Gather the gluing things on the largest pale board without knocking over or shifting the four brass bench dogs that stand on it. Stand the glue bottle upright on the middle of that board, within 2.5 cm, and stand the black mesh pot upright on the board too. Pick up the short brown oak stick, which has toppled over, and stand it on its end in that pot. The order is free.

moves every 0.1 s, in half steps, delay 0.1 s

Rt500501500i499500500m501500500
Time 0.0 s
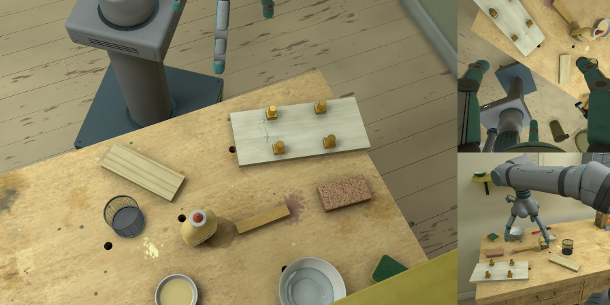C565 R496666393496599486411490455185t500394679i591553679m409553679e423606477

R498500490496498499500t500512500i490494500m510494500
R492500475491492496500
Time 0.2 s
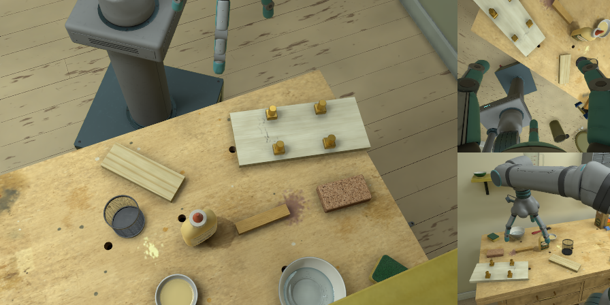C565 R496667392496599485411489455184t500398679i588551680m412551680e422606477

R487500458484488496500t500510499i491495499m509495499
R482502445478484495500t500507499i491495499m509495499
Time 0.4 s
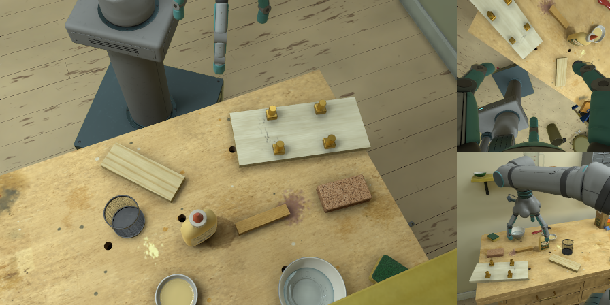C565 R495667387498598480413489452167t500407679i581547679m419547679e421607479

R480504435473482492500t500506500i490494500m510494500
R476506430471480491500t500506500i490494500m510494500
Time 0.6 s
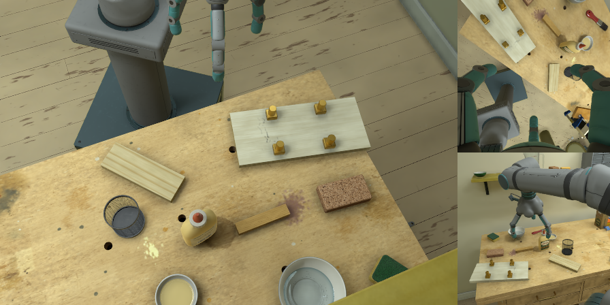C565 R493667380503596471416486447154t500411679i574543679m426543679e419607481

R475512426469478491500t500506500i490494500m510494500
R472516422469478491500t500507500i496498500m504498500
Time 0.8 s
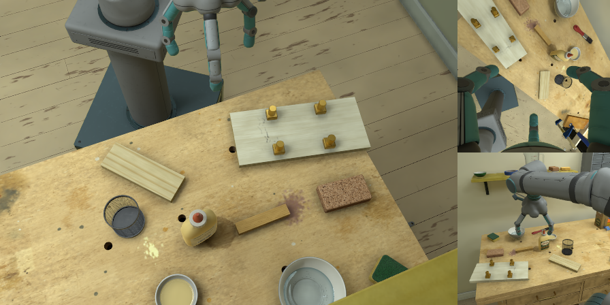C565 R490668371509592461421483442142t500415679i568539679m432539679e418608484

R470518421468478489500t500508500i496498500m504498500
R470524421468478489500t500509500
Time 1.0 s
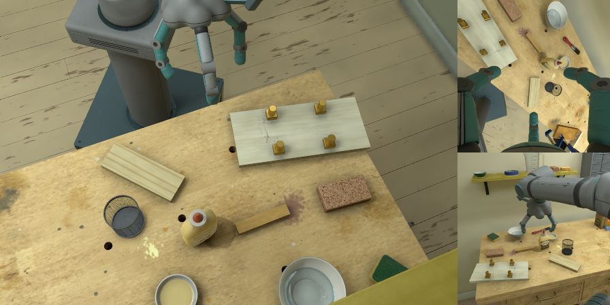C565 R487670362516586452425479437136t500420679i567538679m434539679e418609486

R470530419469478491500t500500501i493496500m507496500
R469538415469478491500t500509501i481489499m519489499
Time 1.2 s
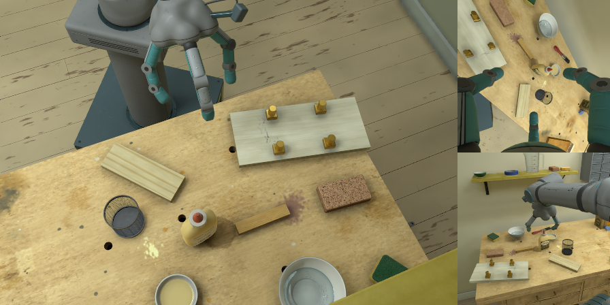C565 R484673353524580445430474433130t500424679i564537679m436537679e419609488

R470540421471480491500t500501500i496498500m504498500
R475542432476484494500t500502499i506503500m494503500
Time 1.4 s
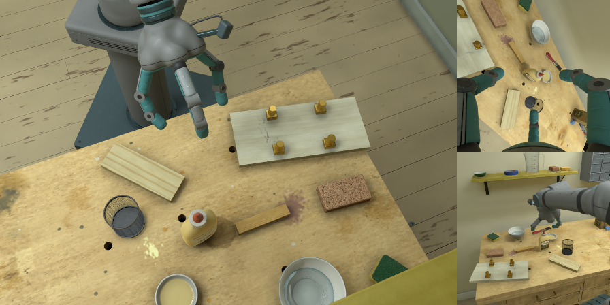C565 R481678344531573439435470431111t500428680i554531679m446531679e423609486

R479538439480488495500
R480542445482490494500
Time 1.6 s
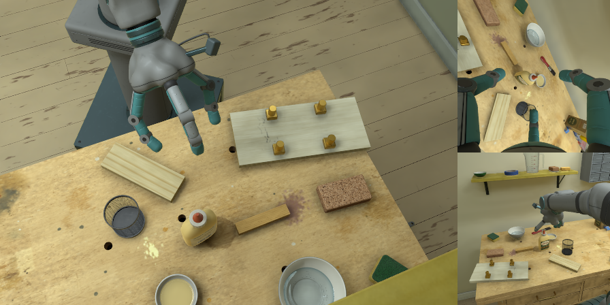C565 R479682337536567435437466430125t500426679i562536679m438536679e426608482

R483546447484490496500e524512457
R485550448487492497500e523526451
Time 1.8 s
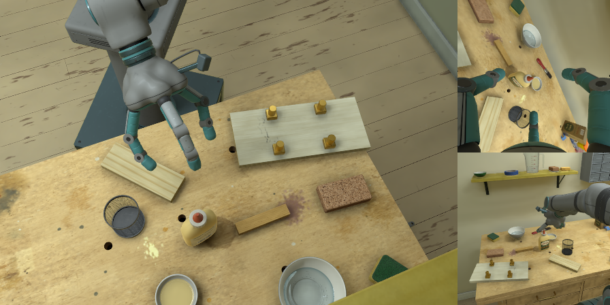C565 R478687331540563433439463430128t500426679i564537679m436537679e429610477

R490554453487492497500e519528450
R498558457489494497500e516526447
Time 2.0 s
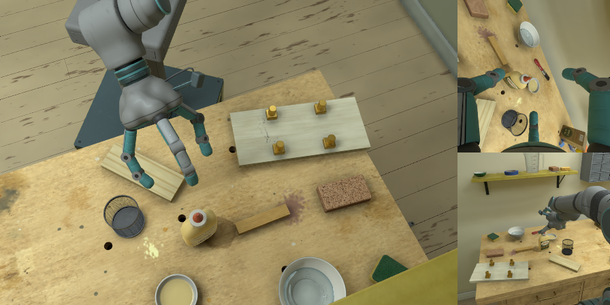C565 R476693325542559431441460430128t500426679i564537679m436537679e431613471

R502554467493496498500e511524454
R505544478
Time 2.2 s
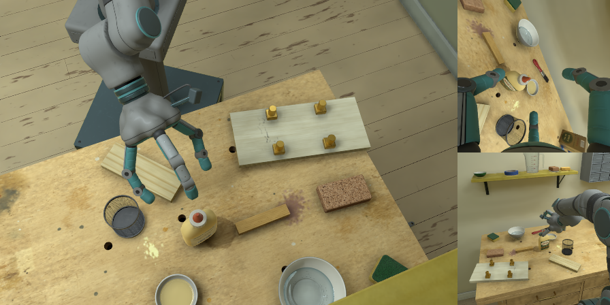C565 R477699321544557430442459430128t500426679i564537679m436537679e432615466

R505524488
hold
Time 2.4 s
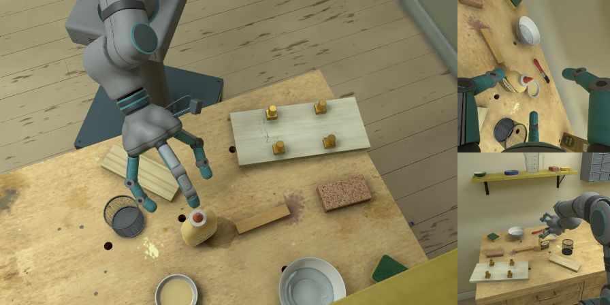C565 R477702320544556430442459430128t500426679i564537679m436537679e433617463

R500500500
hold
R500502500
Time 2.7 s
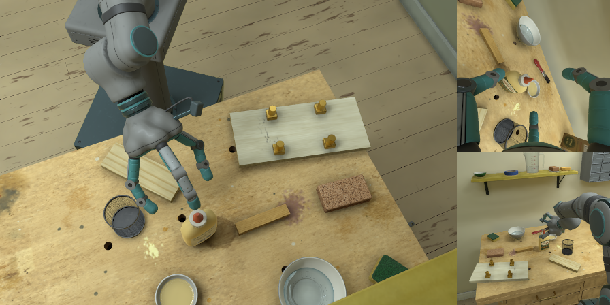C565 R477702320544556430442459430128t500426679i564537679m436537679e433617463

R506510492500498500500
R514522482
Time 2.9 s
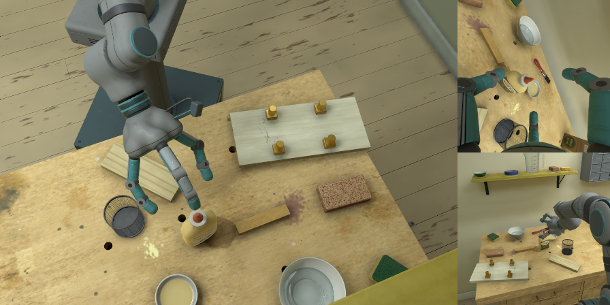C565 R478703319544556430442459430128t500426679i564537679m436537679e433617462

R518534475500498500500
R521542470500496500500
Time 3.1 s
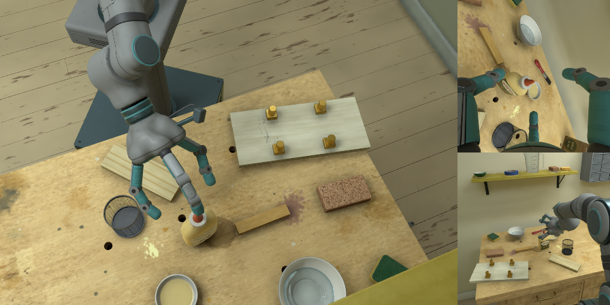C565 R480707316545557431443459429128t500426679i564537679m436537679e434619458

R521550470
R520550472
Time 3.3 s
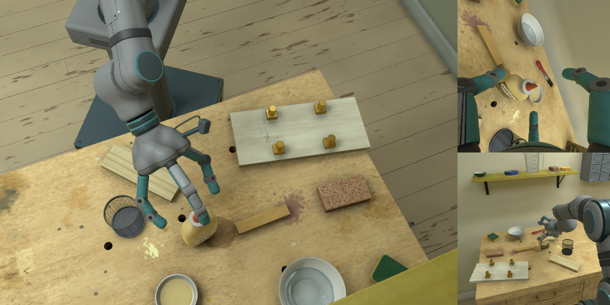C565 R482713313546557432444459428129t500426679i564537679m436537679e436621452

R516544480
R511538485
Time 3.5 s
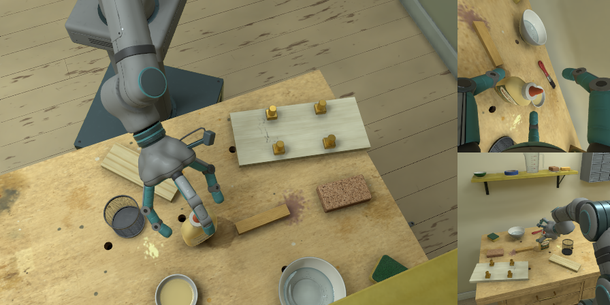C565 R484718310546557431444459428129t500426679i564537679m436537679e437624448

R508532490
R505524495
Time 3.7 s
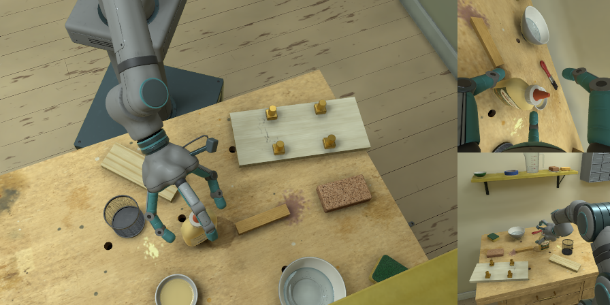C565 R485722309546557431444459428129t500426679i564537679m436537679e437626446

R501512498
hold
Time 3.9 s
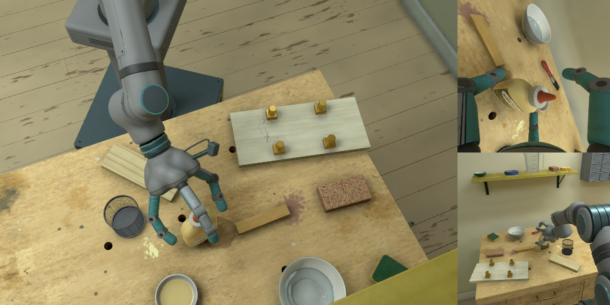C565 R485723308546557431444459428129t500426679i564537679m436537679e438627445

hold
hold
R499502502t500510500i491495500m508495500
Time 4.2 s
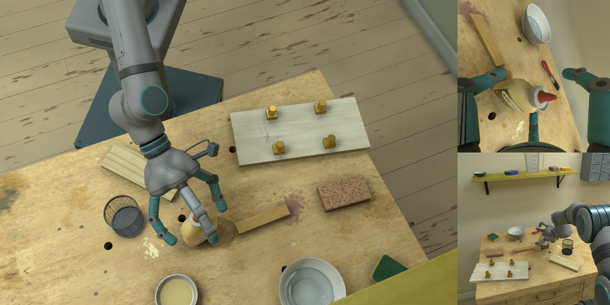C565 R485723308546557431444459428129t500426679i564537679m436537679e438627445

R499504502t500513500i489494500m511494500
R499504502t500512500i489494500m511494500
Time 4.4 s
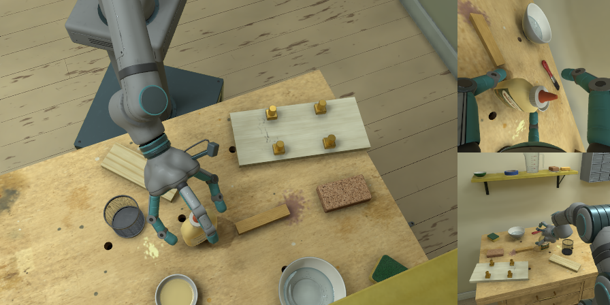C565 R485724309546557431444459428113t500434679i558533679m442533679e437628445

Rt500511500i489494500m511494500
R500500500t500511500i490494500m510494500
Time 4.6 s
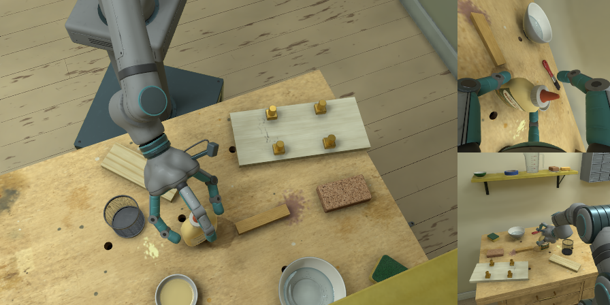C565 R485724309546557431444459428100t500440679i552530679m448530679e437628445

R500500500t500501500i498499500m502499500
Rt500504499i495497499m506496499
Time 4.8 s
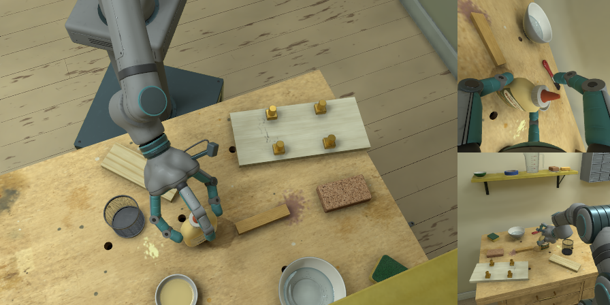C565 R485724309546557431444459428093t500444679i547527679m451529679e437628445

Rt500510497i488493496m514491496
Rt500515497i483490495m519488495
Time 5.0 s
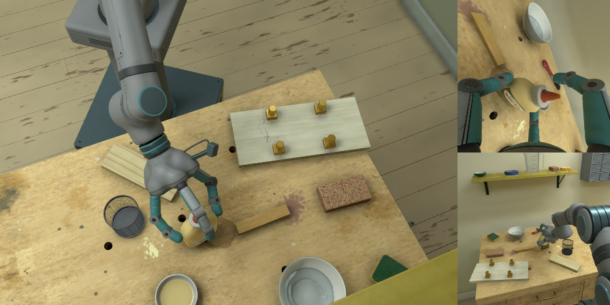C565 R485724309546557431444459428088t500444678i543525678m452529679e437628445

Rm517488495
Rt500519496i489494497m518483494
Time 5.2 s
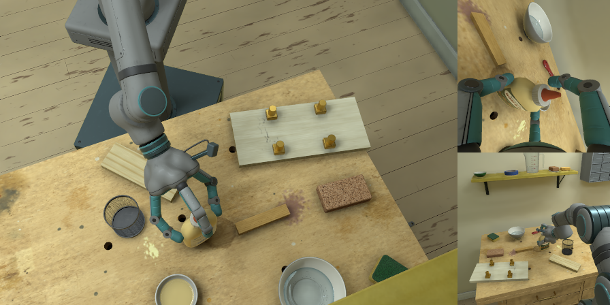C565 R485724309546557431444459428078t500445678i533519674m456531678e437628445

Rt500519496m517481494
Ri496498499
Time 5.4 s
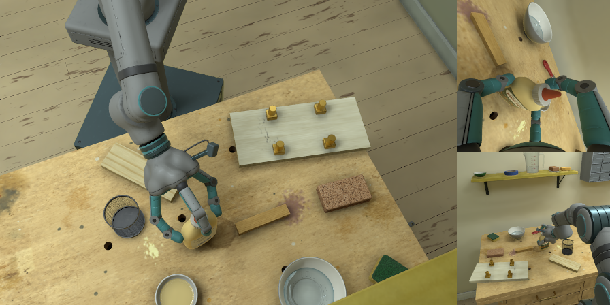C565 R485724309546557431444459428074t500446678i529517673m456531678e437628445

Ri499499500m516479494
hold
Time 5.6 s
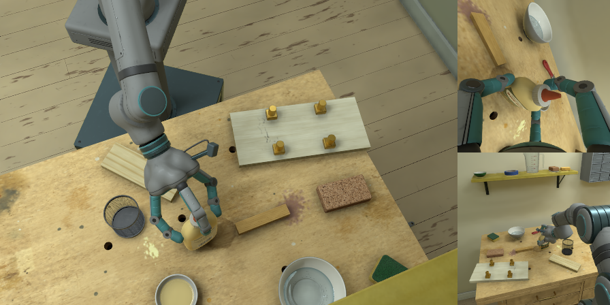C565 R485724309546557431444459428074t500446678i528517674m456531678e437628445

R500496500t500517496m515479494
Ri500500501m514478494
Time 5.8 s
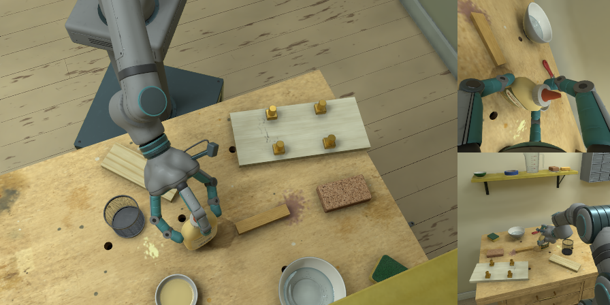C565 R485724309546557431444459428074t500446678i528517674m456531678e437628445

hold
Rt500516497i500501500m513478495
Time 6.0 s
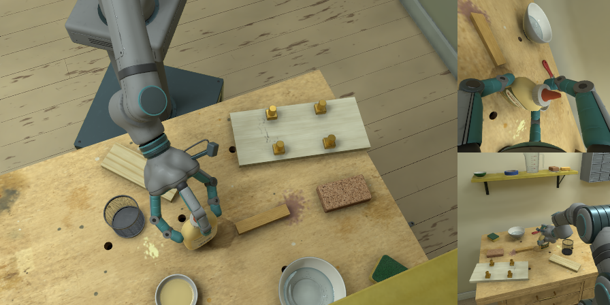C565 R485724309546557431444459428074t500446678i529517675m455530678e437628445

hold
R500490502500498500500t500516497i500500499m513480495
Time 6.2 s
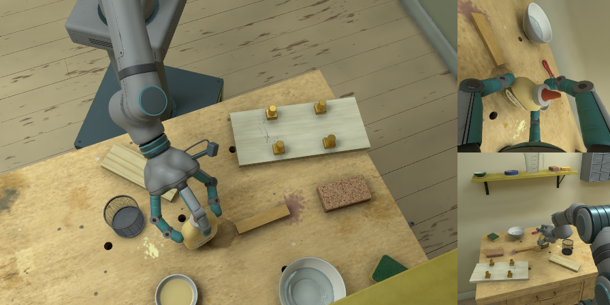C565 R485724309546557431444459428075t500446679i529517674m454529679e437628445

R501474504i501500500
R509458512500494500500
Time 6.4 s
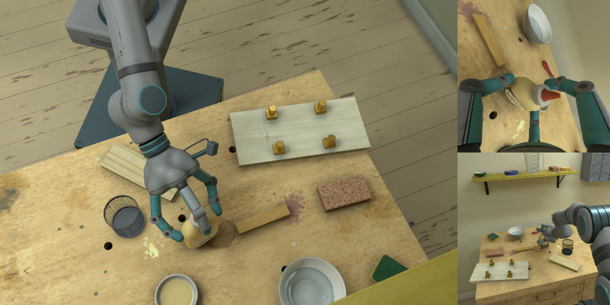C565 R485721309546556432444459428076t500446679i529517674m454529679e437627446

R522448523500486500500t500517496i500499500m515480494
R536446538500480500500
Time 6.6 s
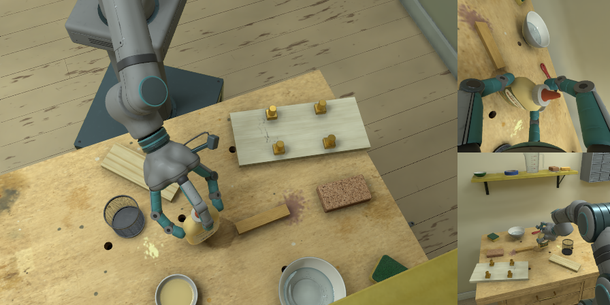C565 R488716312550556434448459425076t500446679i529517674m454529679e437624449

R550448553500474500500
R559458562500472500500
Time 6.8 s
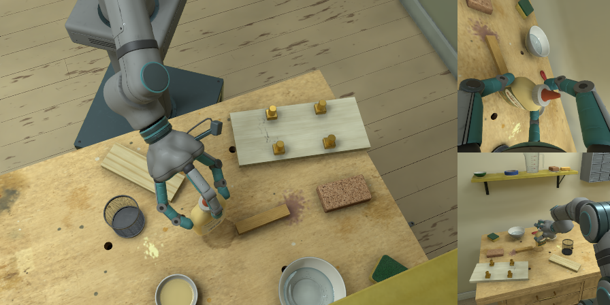C565 R493710318556556439455458421076t500446679i529517674m454529679e436622453

R564466567500470500500
R567474570502468500500
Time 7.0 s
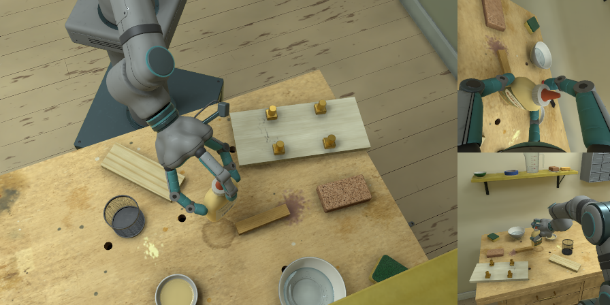C565 R501706325562556445464458416076t500446679i529517674m454529679e435621457

R567478572502468500500i499500500m515479494
R569482571500470500500
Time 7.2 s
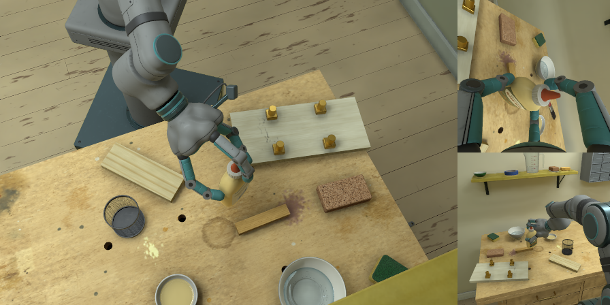C565 R508704334568556453475459413076t500445679i529517674m454529679e435621460

R569486571500470500500
R569488571500470500500
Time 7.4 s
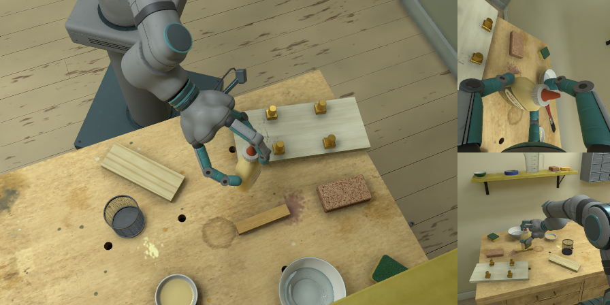C565 R516702342573556461484458411076t500445679i529517674m453528679e435620462

R569492571502472500500i500501500m514479494
R569494571502472500500
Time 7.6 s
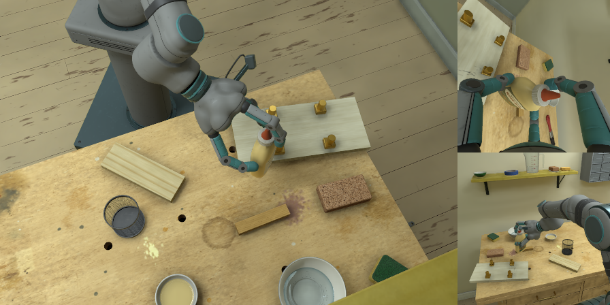C565 R524702350576557469494458409076t500445679i529517674m453528679e435620463

R569494571500472500500t500516496i500499500m514480495
R566496568500474500500
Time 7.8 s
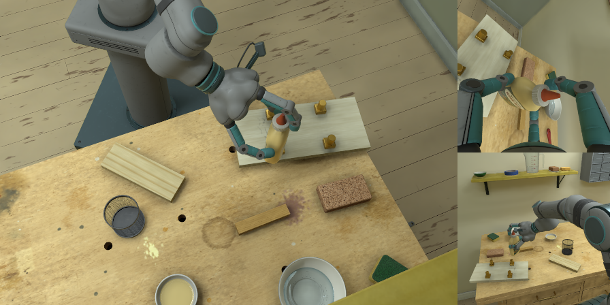C565 R532701359579557477504458409076t500445679i529518674m452528679e436620463

R563500565502474500500t500517496i499498499m516480494
R556504558502478500500
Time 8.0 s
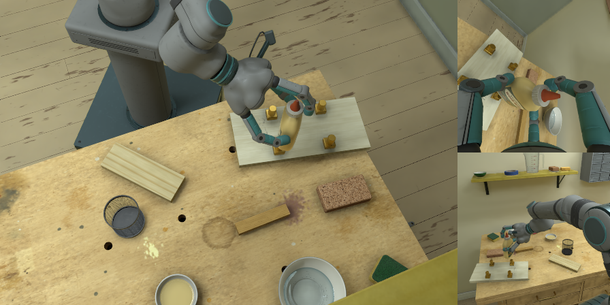C565 R539701366581557485512459410076t500445679i529517674m452528679e436620463

R548506552500482498500
R539508542500486498500i500501501m516479494
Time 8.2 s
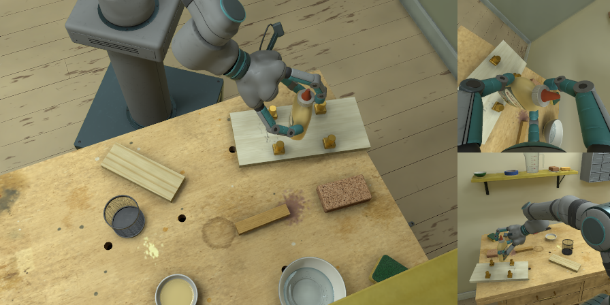C565 R545702373582557490518458411076t500446679i528517674m452528679e437620463

R530510530500490500500
R517508518500492500500
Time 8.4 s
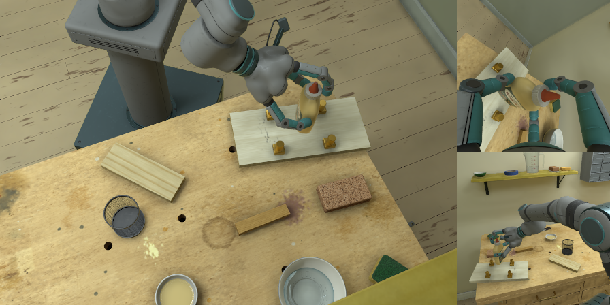C565 R549703376582557494522458412076t500445679i529518675m452528679e438620462

R506504507i499499499m517481494
hold
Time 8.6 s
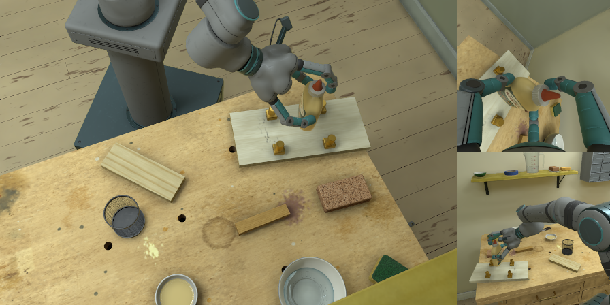C565 R550704377582557495524458412076t500446679i529518675m452528679e439621461

R500498500t500516496i501500500m516481494
hold
